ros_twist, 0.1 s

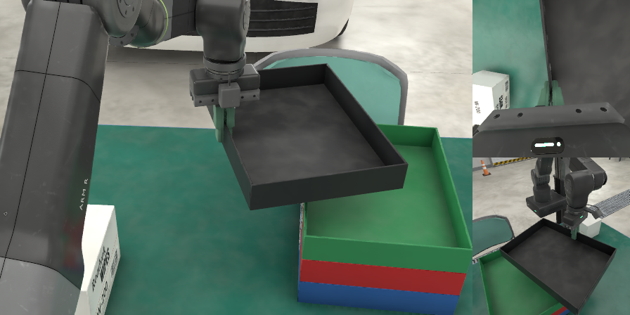R 244 613 215, 0 1 -100, 96 29 0, 4. Camera 293 -316 808, -2 82 -57, 100 4 2

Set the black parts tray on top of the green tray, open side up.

twist: {linear: {x: 0.170, y: 0.024, z: 0.003}, angular: {x: -0.01, y: 0.02, z: -0.72}}
gripper: {position: 0.000}
